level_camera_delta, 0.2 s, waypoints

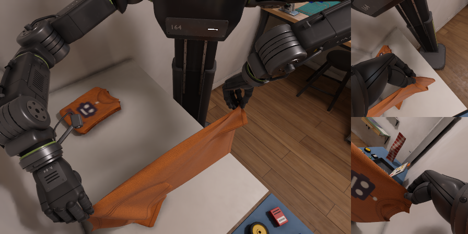R -174 412 95, 17 96 -23, 58 -28 -76, 0, tips 13 35 103, 14 49 106, 3 46 105, -11 40 103, -23 41 91. L 176 412 364, 18 96 -21, 59 -28 -76, 0, tips 11 -30 105, 19 -41 105, 7 -43 107, -11 -38 102, -23 -40 92. Base. Camera 738, -1 79 61, 100 1 0

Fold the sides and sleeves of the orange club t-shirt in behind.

R470550540503500502500t503522488i503483493m500493497r500500500l499501500 L470550540503500503500t504471486i497516492m497509495r500500501l500499500 B500500500
